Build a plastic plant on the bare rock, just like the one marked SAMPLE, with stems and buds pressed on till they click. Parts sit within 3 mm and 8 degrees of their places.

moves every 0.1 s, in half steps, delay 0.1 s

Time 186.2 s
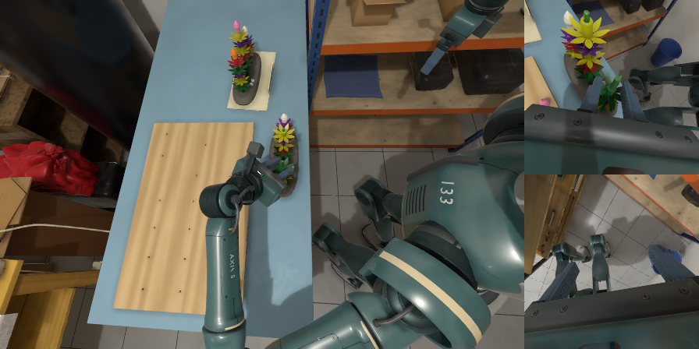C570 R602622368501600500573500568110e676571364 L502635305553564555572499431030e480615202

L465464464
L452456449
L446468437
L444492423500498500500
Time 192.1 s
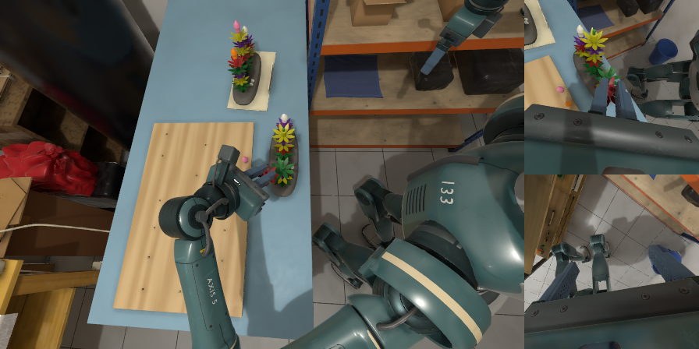C570 R602622368501600500573500568110e676571364 L494617297553564555572500431013e482612199

hold
hold
hold
L513502515e495494510
Re500496500 L527502530e490494522
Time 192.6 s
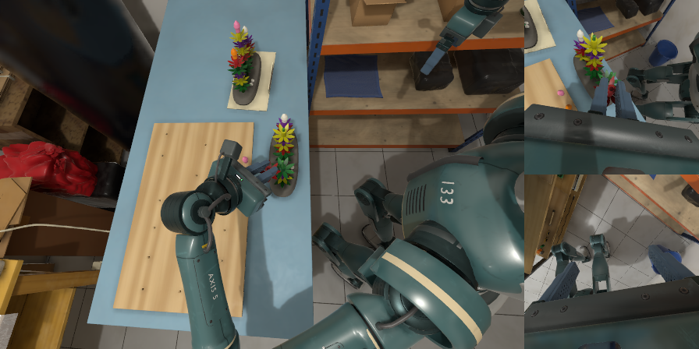C570 R602622368501600500573500568110e676571364 L494617298553564556573500431013e481612200

L533502536e488498529
L527502530500500500500e491502526
L518506520e492502515
L512510511e495502506
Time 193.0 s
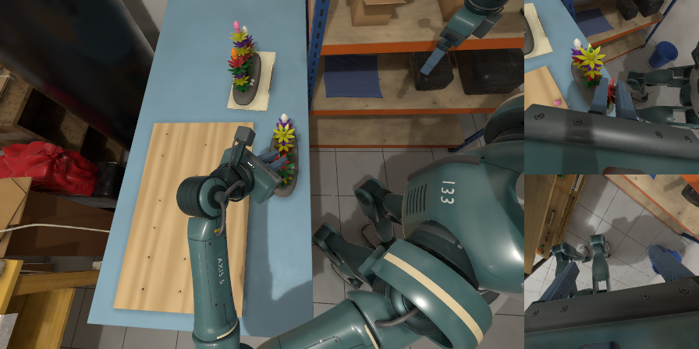C570 R602622368501600500573500568110e676570364 L500617304553564555572500431013e479612205

L508512506
L506512505
L502516501
L500518500
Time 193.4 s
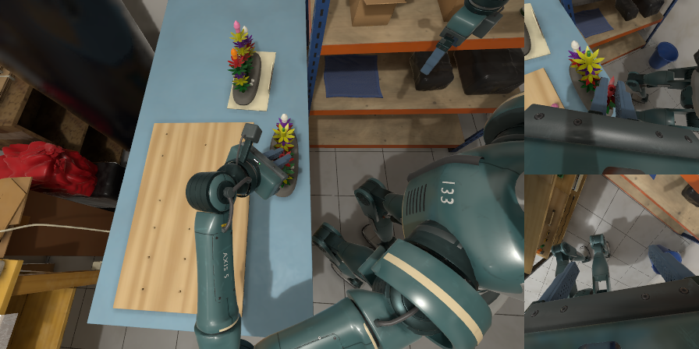C570 R602622368501600500573500568110e676571364 L502620306553564556572500431013e479612206

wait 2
L500500500
hold
L500502500
L500516500
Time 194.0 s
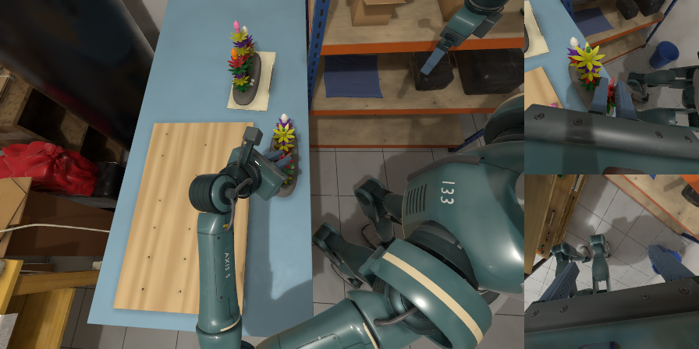C570 R602622368501600500573500568110e676571364 L502622306553564555572500431013e479613205

L500530500
L499532498
L499526498
L500514500
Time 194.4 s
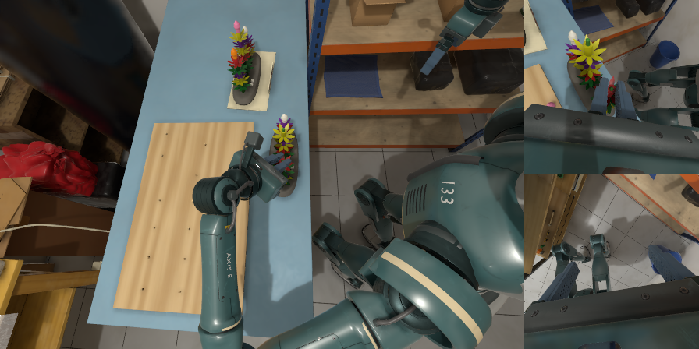C570 R602622368501600500573500568110e676571364 L502627306553564555572500431013e479614204

L500506500
hold
hold
L500504500498500501517
hold
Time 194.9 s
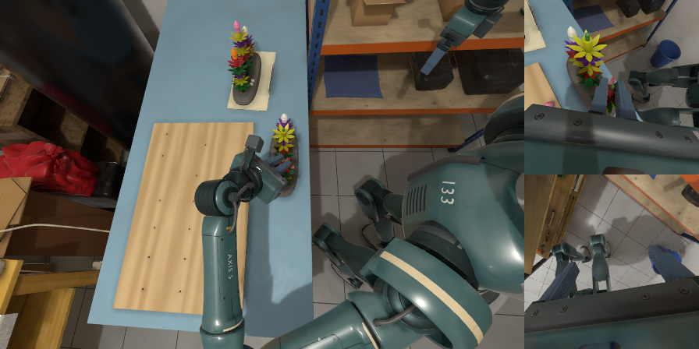C570 R602622368501600500573500568110e676571364 L502628306553564556572500431013e480614203

hold
hold
hold
hold
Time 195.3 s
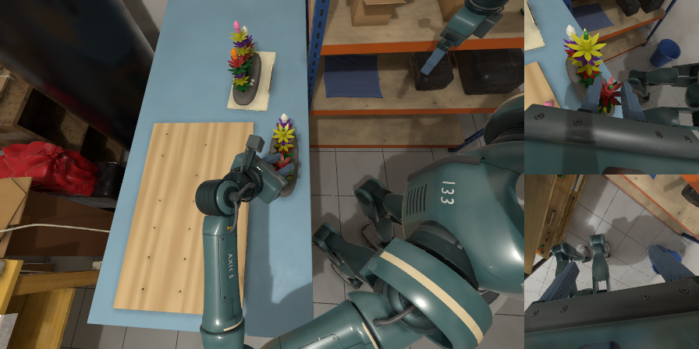C570 R602622368501600500573500568110e676571364 L502629306553565555572500431029e480614204

L492492494
L482480482
L468466468
L456456455
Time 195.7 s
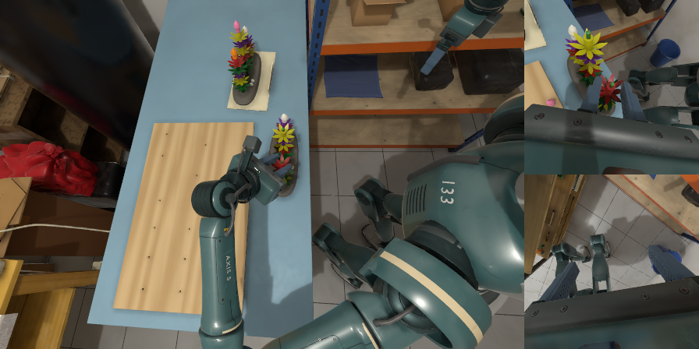C570 R602622369501600500573500568110e676571364 L500627304553565555572500431030e480614202

L443476460500500500505
L435518484500498500500
L434558509
L437578520500496500500
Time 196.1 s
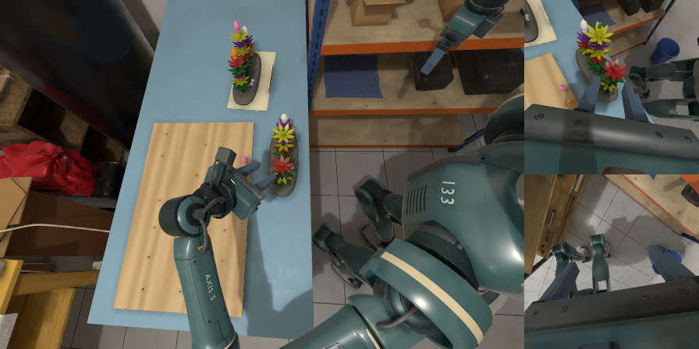C570 R602622368501600500573500568110e676571364 L489623297552565556573500432035e482613199

L441584526500496500500
L443584527500496500500e488512524
L443582527500496500500e488512529
L448572523e488516531
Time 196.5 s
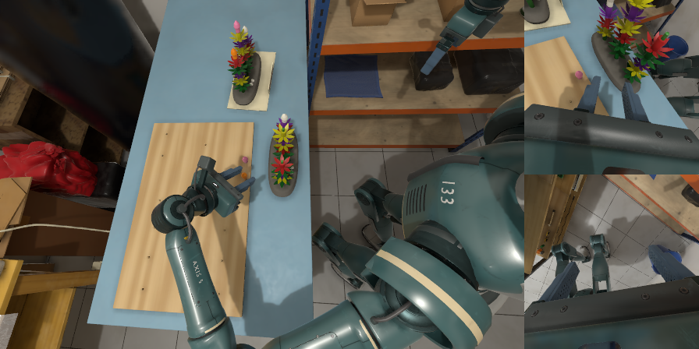C570 R602622368501600500573500568110e676571364 L476640302552564557574500433035e480616204

L463554517e493522525
L479528508e497510511
L492510502e501504502
L498500501501498502500
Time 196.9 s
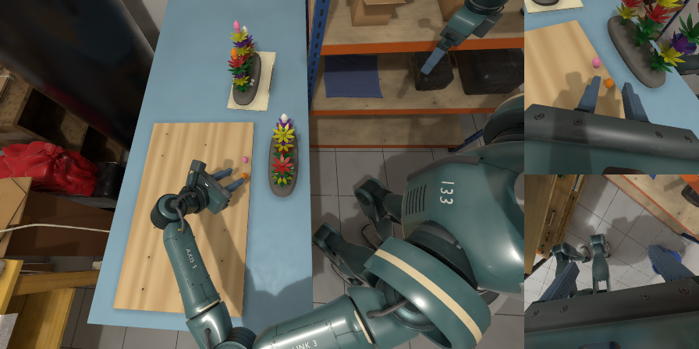C570 R602622368501600500573500568110e676571364 L468651305551564557575500434035e478619209

hold
hold
hold
L509520508
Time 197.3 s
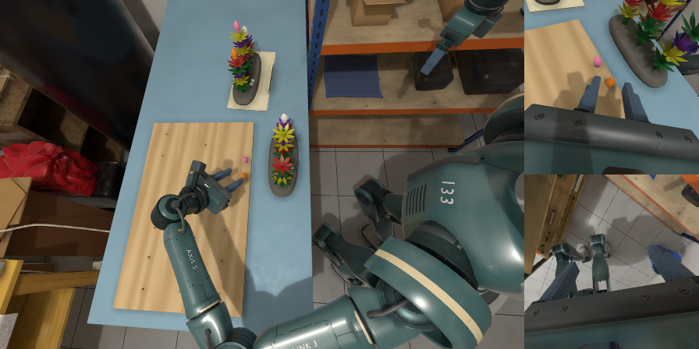C570 R602622368501600500573500568110e676571364 L468652305550564558575500434035e478620209

L517538516
L520546517
L517540516
L515532514
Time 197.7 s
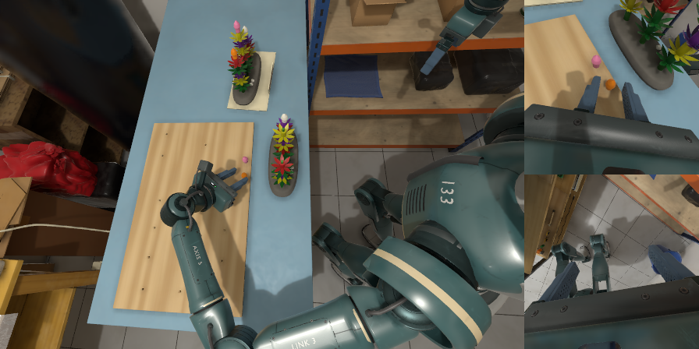C570 R602622368501600500573500568110e676571364 L471658308550564558575500434035e478622210

L512526513
L507514508
hold
hold
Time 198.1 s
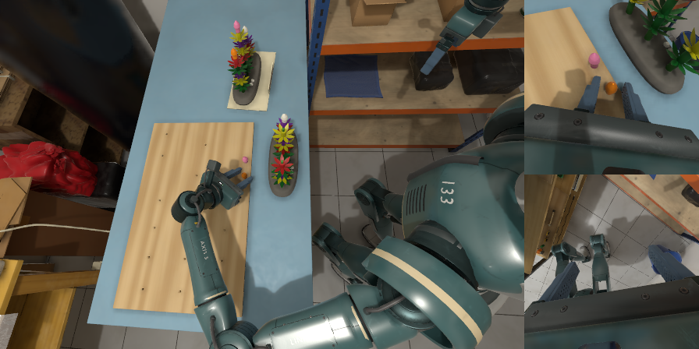C570 R602622368501600500573500568110e676571364 L473663311550564558575500434035e478624211

L499500498499500498465
hold
hold
hold
hold
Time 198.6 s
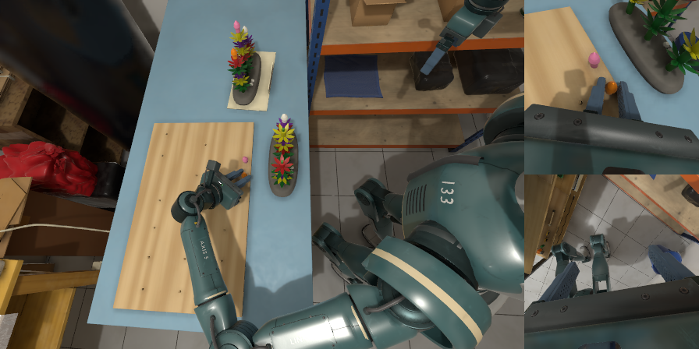C570 R602622368501600500573500568110e676571364 L473663310551564558575500434018e478624211

hold
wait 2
L500478500
L500454500
L502432491
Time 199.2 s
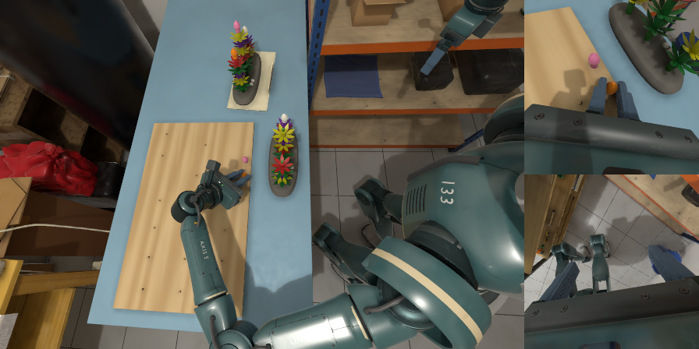C570 R602622368501600500573500568110e676571364 L473662311551564558575500434017e478623211

L503422482
L510418464500502500500
L523418450500504500500
L538420453500504500500
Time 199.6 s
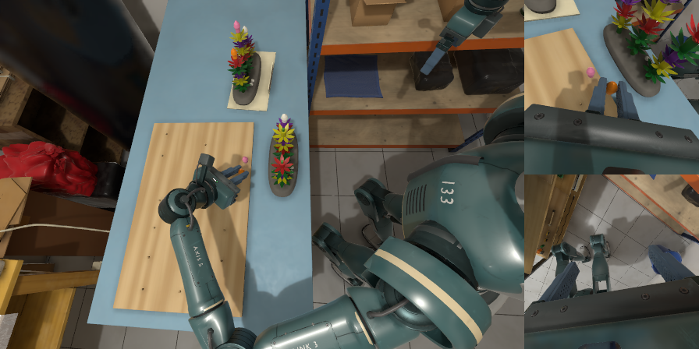C570 R602622368501600500573500568110e676571364 L474646307551564558575500434017e478619207

L553420466500504500500
L565424481500504500500
L571428492499504498500
L568438503499504498500
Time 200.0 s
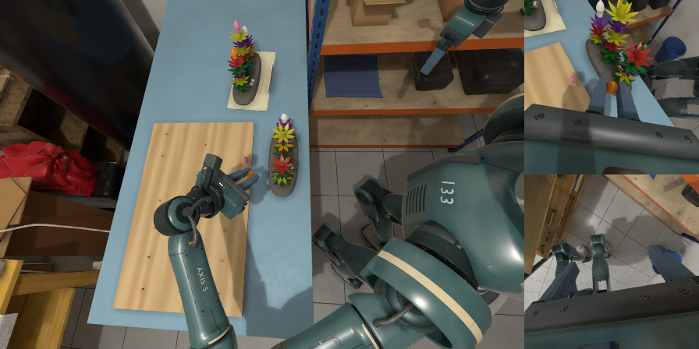C570 R602622368501600500573500568110e676571364 L484630299551564557574501433017e481614200

L557452510
L538474508500502500500
Re500502500 L516488504e499492502
L502498501
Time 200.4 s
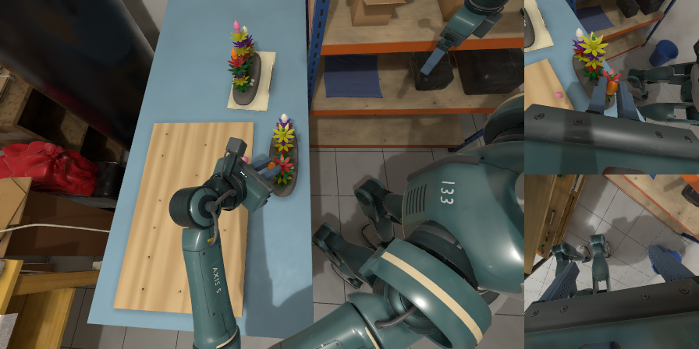C570 R602622368501600500573500568110e676571364 L496620300553565555572500431017e481613201

hold
hold
hold
L512500513
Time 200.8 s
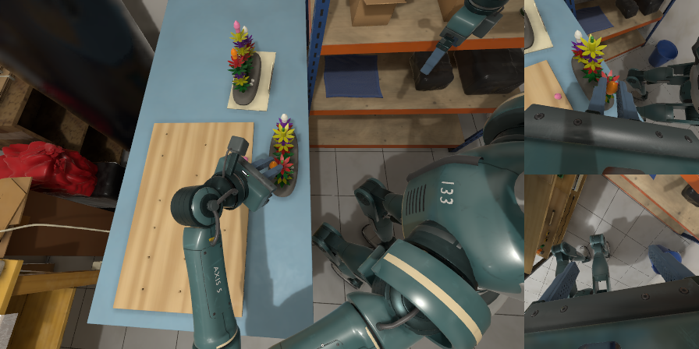C570 R602622368501600500573500568110e676571364 L497619300553564555572500431017e481612201

L522502525
L522506527
L516508518
L509508508
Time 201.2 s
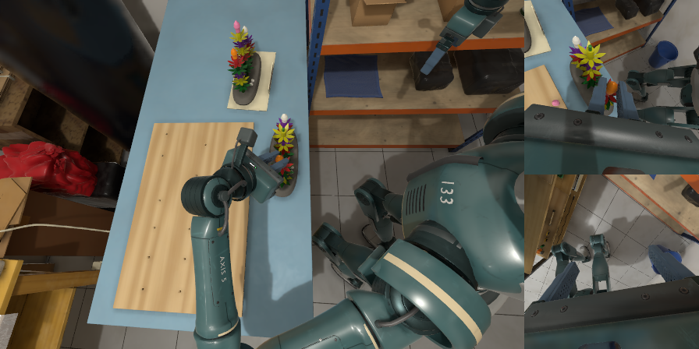C570 R602622369501600500573500568110e676571364 L500620304553564555572500431017e479612204

L503506503
L502506501
L502506501
L502506501
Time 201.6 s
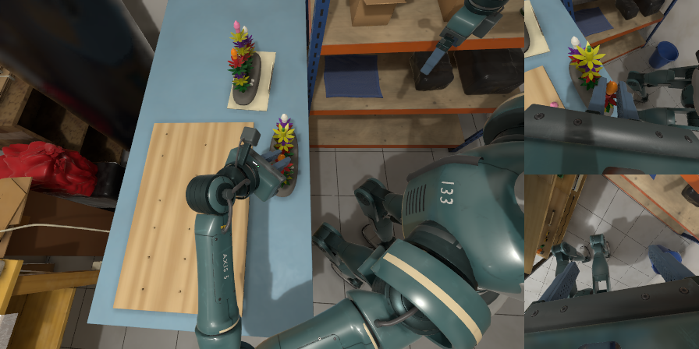C570 R602622368501600500573500568110e676571364 L501622305553564555572500431017e479612205

L501504502
L500506500
L500508500
hold
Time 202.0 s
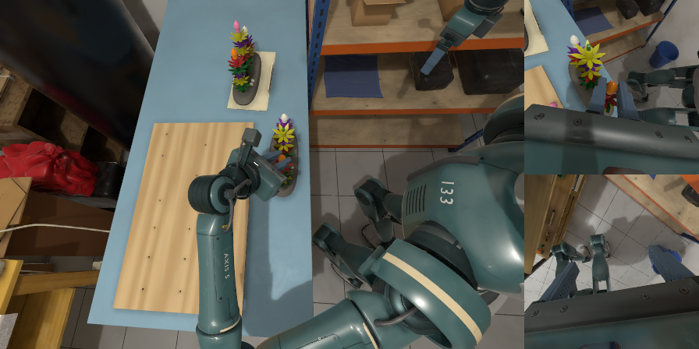C570 R602622368501600500573500568110e676571364 L502623305553564555572500431017e479613205

L500502500
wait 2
L500506500
L500510500
L500514500
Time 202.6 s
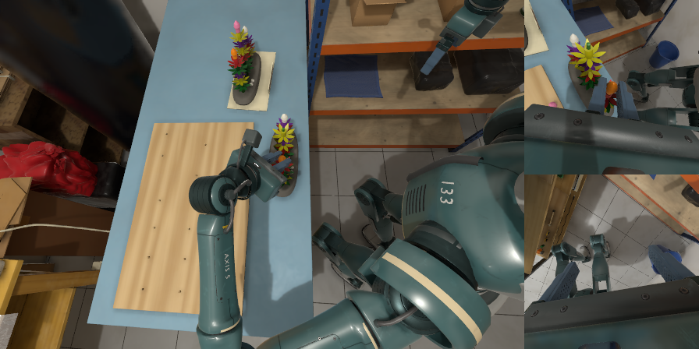C570 R602622368501600500573500568110e676571364 L502624305553564555572500431017e479613204

L499520498
L499524498
L500526500
hold
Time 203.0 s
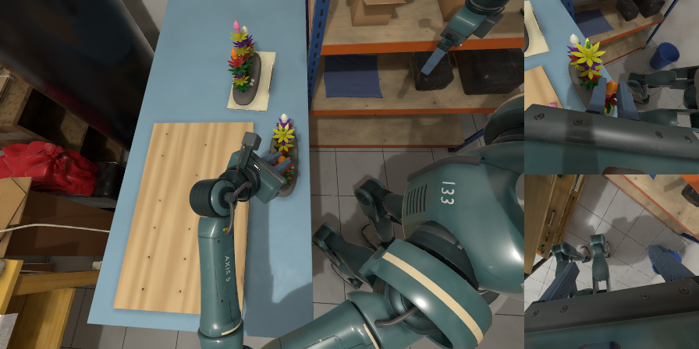C570 R602622368500600500573500568110e676571364 L502624305553563557573501431017e480613203

hold
L500520500
L500514500
L500510500
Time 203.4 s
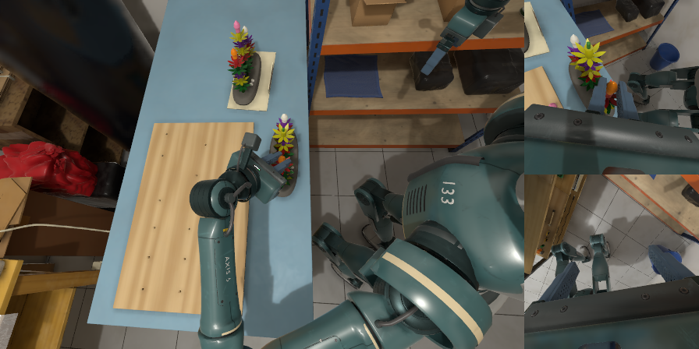C570 R602622368500600500573500568110e676571364 L502624305553563557573501431017e480613203

L500508500
hold
L500506500
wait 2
L500504500498500501509
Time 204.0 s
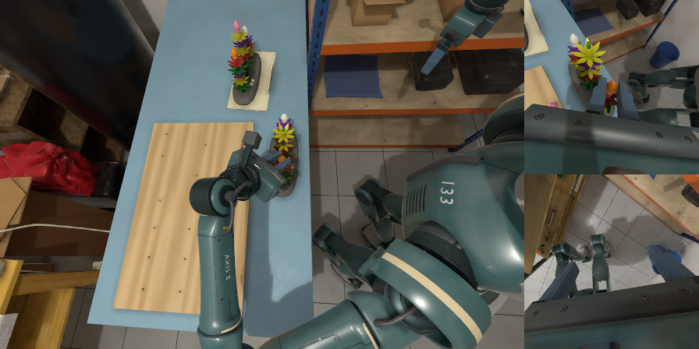C570 R602622368501600500573500568110e676571364 L502624305553564556572500431017e479613204

L500500500
L500496500498500501509
L500492500498500501509
L500492500500500500500
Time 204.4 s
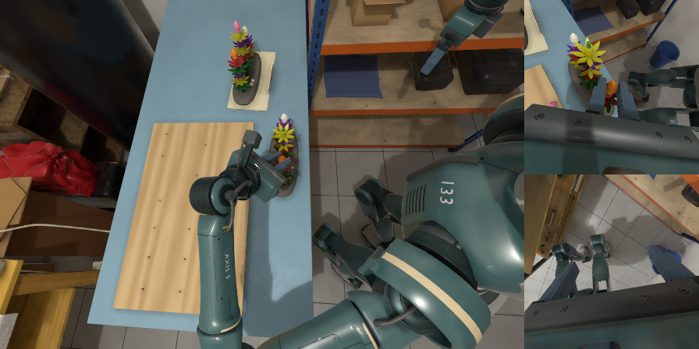C570 R602622368501600500573500568110e676571364 L502624305553564555572500431018e479613204

L500492500502500499509
hold
hold
L500498500500500500517
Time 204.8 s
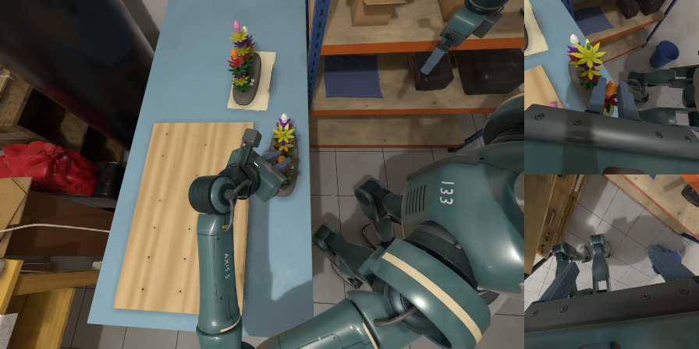C570 R602622368501600500573500568110e676571364 L502623305553564555572500431018e479613205

hold
hold
hold
L498500499
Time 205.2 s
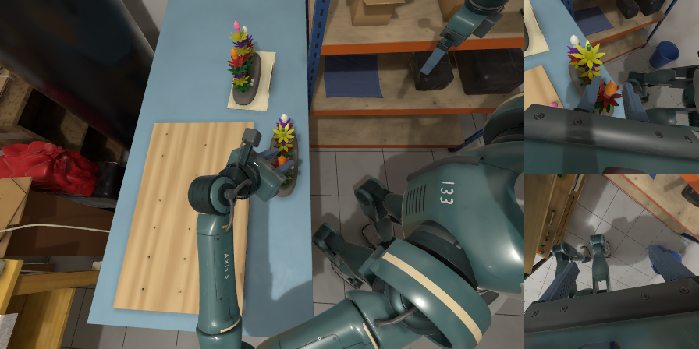C570 R602622368501600500573500568110e676571364 L502623305553564555572500431035e479613205

L488490489
L476476476
L464462461
L454462457
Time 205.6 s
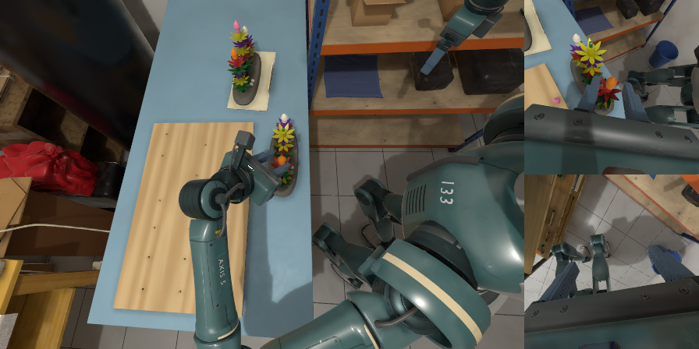C570 R602622368501600500573500568110e676571364 L498619302553564555572500431035e480612203

L446494478
L442534509500502500500
L446564535
L453574545500504500500e483512536
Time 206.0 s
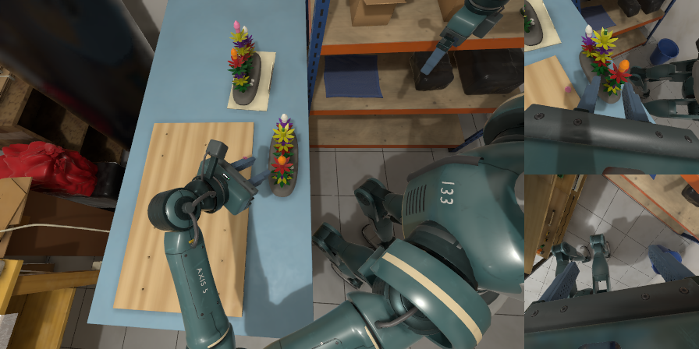C570 R602622368501600500573500568110e676571364 L487621300553564555572500430035e480612202

L456578548
L456578550500502500500
L456580550
L456578548501502502500
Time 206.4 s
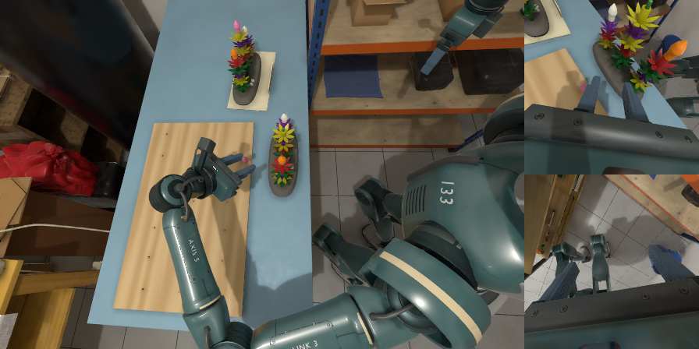C570 R602622368501600500573500568110e676571364 L477637310555564554570500429035e477616212

L460572543
L467560537
L480536523500500500500
L491516511
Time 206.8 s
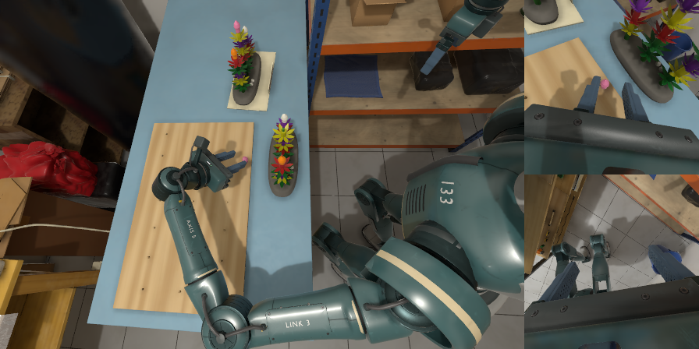C570 R602622368501600500573500568110e676571364 L470651318555564553569500428035e475622222

hold
hold
hold
L506520507
L512538513
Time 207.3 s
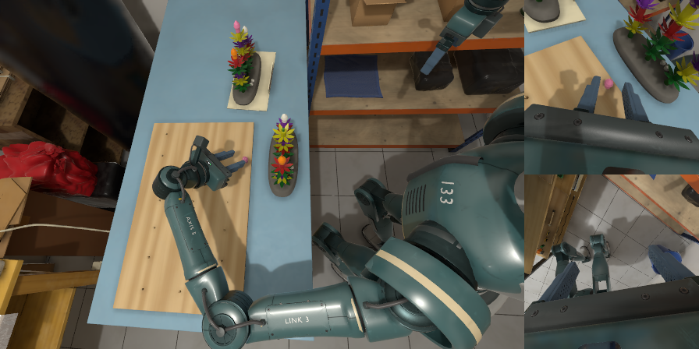C570 R602622368501600500573500568110e676571364 L469652319555564553569500428035e474622224

L517546516
L515540514
L514534513
L512524511
